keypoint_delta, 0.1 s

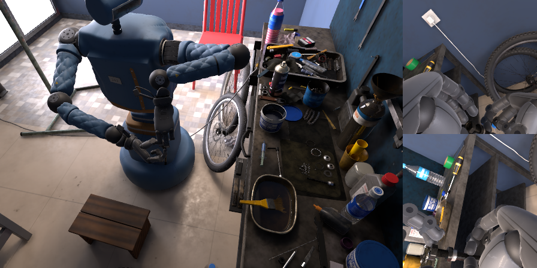R -135 791 591, 97 -3 23, 22 44 -87, 0, tips 18 36 108, 24 52 109, 6 45 63, -14 43 56. L -142 729 591, 0 100 1, -17 -1 99, 24, tips 16 -27 123, 25 -68 124, 6 -67 124, -13 -40 66. Camera 876, 0 76 65, 100 0 0

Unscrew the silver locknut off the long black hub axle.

R500500500t505515494i499480481m500500500r500500500 L501500501518499504482499496t500499500i500501500m500501500r500500500
